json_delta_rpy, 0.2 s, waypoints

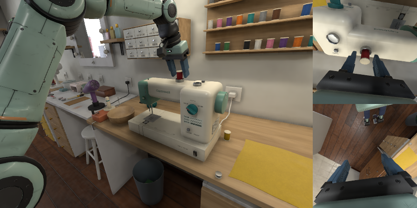R 270 -170 452, 0 0 -100, 0 100 0, 94. L 350 563 305, 28 23 -93, -64 77 0, 50. Camera 183 -5 422, 10 92 -39, 99 -14 -9

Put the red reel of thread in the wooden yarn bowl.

{"right": {"position": {"x": 0.0, "y": 0.1, "z": 0.0}}, "left": {"position": {"x": 0.1, "y": 0.0, "z": 0.0}, "grip": 0.11}}
